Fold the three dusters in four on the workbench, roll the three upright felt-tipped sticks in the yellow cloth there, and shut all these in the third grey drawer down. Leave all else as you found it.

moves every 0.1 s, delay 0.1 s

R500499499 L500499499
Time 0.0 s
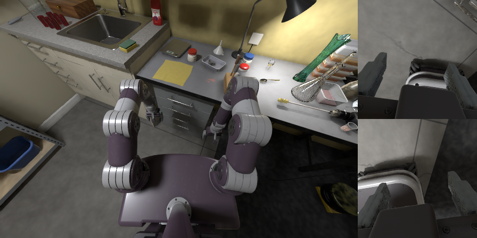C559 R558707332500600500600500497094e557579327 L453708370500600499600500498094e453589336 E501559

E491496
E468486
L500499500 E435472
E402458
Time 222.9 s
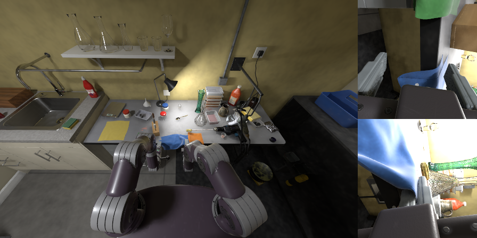C548 R519714382500518598500402518006e523636317 L460728373501550587521415549094e462630327 E500548

hold
L498501502
L496501504
L495501504
L495501504
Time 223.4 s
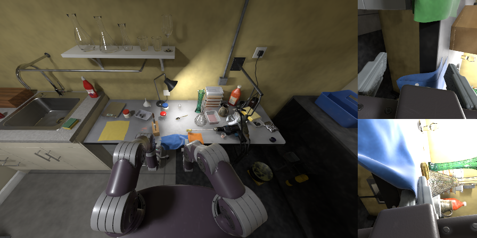C548 R519714382500518598500402518006e523636317 L459728374501550587521415549094e461631327 E500548

L497502503
L498503502
L498504502
L499505501
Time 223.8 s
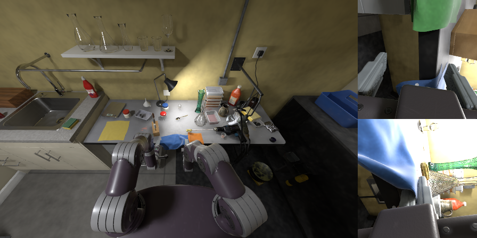C548 R519714382500518598500402518006e523636317 L457729376501550587521415549094e459631327 E500548

L500504500
hold
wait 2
L502501500
L502502500
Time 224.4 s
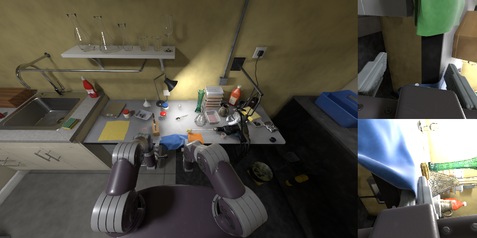C548 R519714382500518598500402518006e523636317 L456731377501550587521415549094e458633327 E500548

L501502500
L501503500
hold
hold
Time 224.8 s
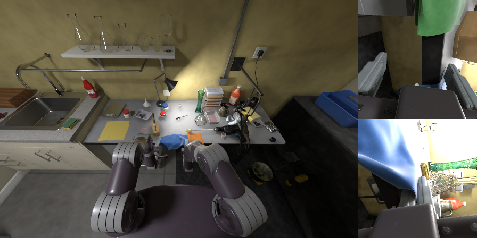C548 R519714382500518598500402518006e523636318 L456731377501550587521415548094e458633327 E500548

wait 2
L501502500499500501500
L502502502
L502502503
L502502504
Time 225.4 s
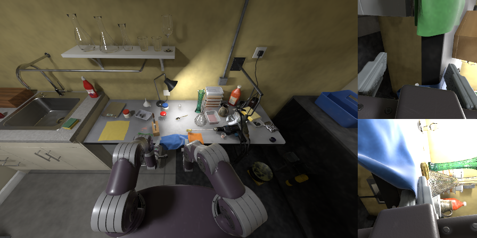C548 R519714382500518598500402518006e523636318 L457731378501549587521415548094e458634327 E500548

L503502505
L503502505
L503502505
L502502505
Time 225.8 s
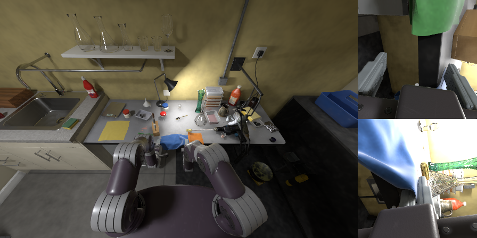C548 R519714382500518598500402518006e523636318 L457731380501549587521415548094e459634328 E500548

L502502505
L503502506
L503502506
L503502506
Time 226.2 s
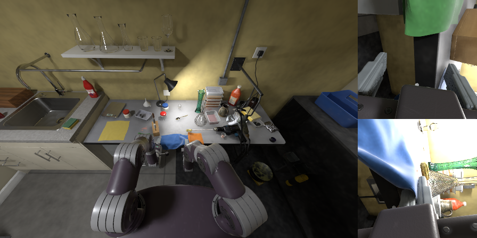C548 R519714382500518598500402518006e523636318 L458731383501549587521415548094e459634328 E500548

L503502505
L503502505
L503502505
L502502505
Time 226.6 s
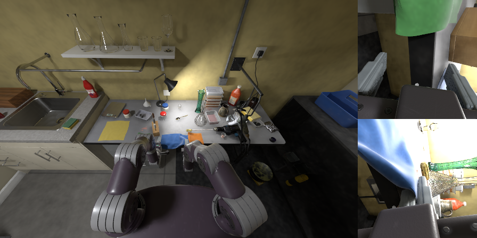C548 R519714382500518598500402518006e523636318 L459731386501549587521415548094e460634328 E500548

L502502503
L502502502
hold
hold
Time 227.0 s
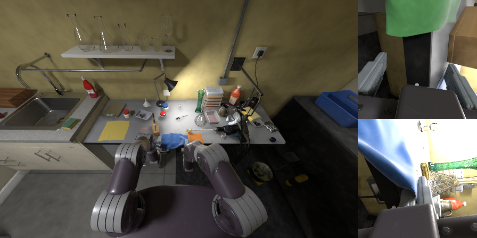C548 R519714382500518598500402518006e523636318 L459731388501549587521415548094e460634329 E500548

hold
L501498496
L501494494500500500500
L501492494504499497500
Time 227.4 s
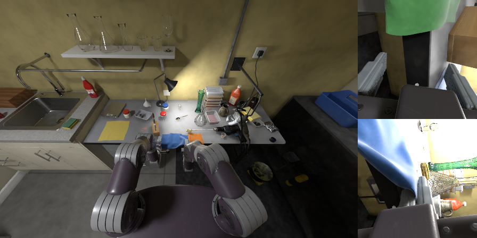C548 R519714382500518598500402518006e523636317 L459730387501550587521415548094e460633328 E500548

L502492492509498495500
L502494489512497493500
L504494488513496492500
L508494486514497493500
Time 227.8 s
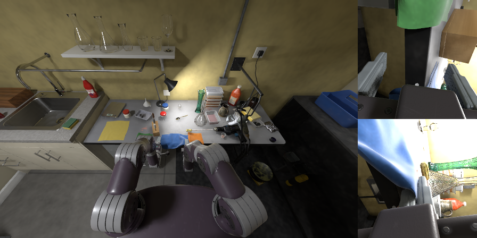C548 R519714382500518598500402518006e523636317 L460727383501538593512408537094e460635327 E500548

Re494500497 L513494485514498493500e506523492
L519495487512498494500
L523496492509499496500
L525497496506500498500
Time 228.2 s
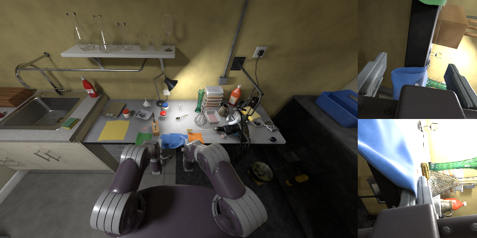C548 R519713382500518598500402518006e523635317 L466723378501521598501402521094e466642323 E500548

L525498498
L523499500
L522500500
L518500499
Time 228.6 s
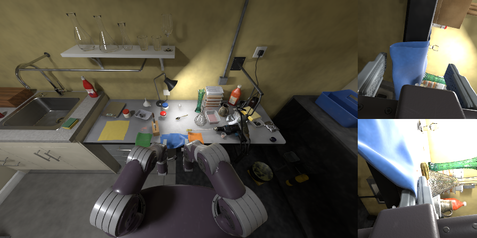C548 R518713382500518598500402518006e523635317 L475723378501517599500401517094e476644320 E500548

L513500499
L507500500
hold
hold
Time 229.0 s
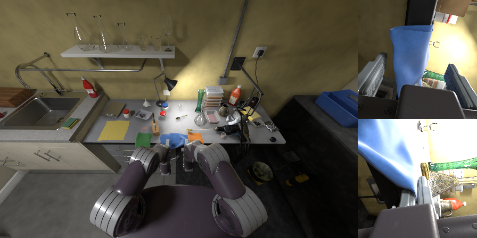C548 R518713382500518598500402518006e522635317 L480722378501517599500401517094e480644319 E500548

hold
L501496500500500500497
L501492500
L501492499500500500497
L500493498
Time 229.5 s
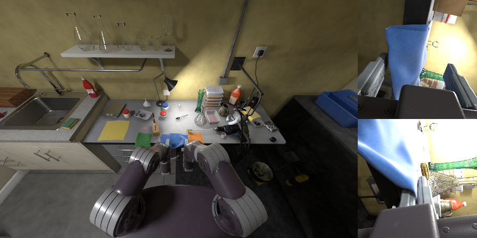C548 R518713382500518598500402518006e523635317 L480721378501517598500402517091e481642319 E500548

L498493497500499500497
L496493495
L496492495501500501497
L496493497
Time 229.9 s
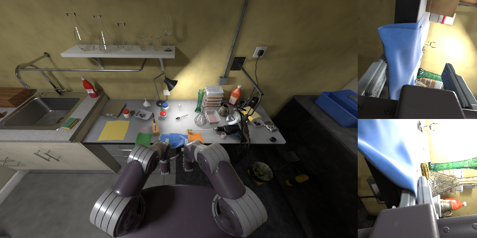C548 R518713382500518598500402518006e523635317 L478717377500518598500402518085e481639320 E500548

L497493498500500500497
L497492499
L496491500500500500497
L496492501
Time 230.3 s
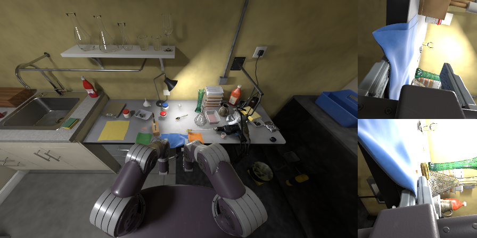C548 R518713382500518598500402518006e523635317 L476714376501518598500402518079e479635321 E500548

L496495501501500500497
L496497502
L495499503500500500497
L495500504
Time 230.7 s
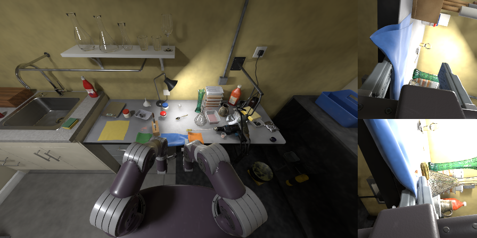C548 R518713382500518598500402518006e523635317 L474711377501517598500401517073e477633323 E500548

L495501505500500500497
L495501505
L495501506500500501497
L494501507
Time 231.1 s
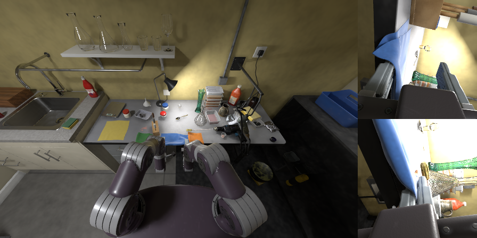C548 R518713382500518598500402518006e523635317 L471711379501518598500402518067e473633324 E500548

L494501508501500500497
L494501512
L496501512501500500497
hold
